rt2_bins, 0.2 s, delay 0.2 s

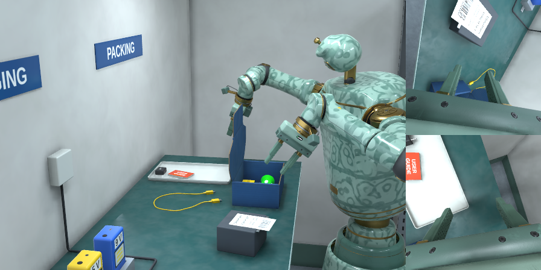R 455 -316 174, 21 -35 -91, -52 -83 20, 83. L 475 270 208, 56 -14 -82, 79 -21 58, 45. Base. Camera 929 1570 670, -18 -95 -26, -98 19 -2

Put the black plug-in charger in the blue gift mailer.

0 168 128 116 132 118 133 63 128 128 128 128 128 128 151 128 128 128
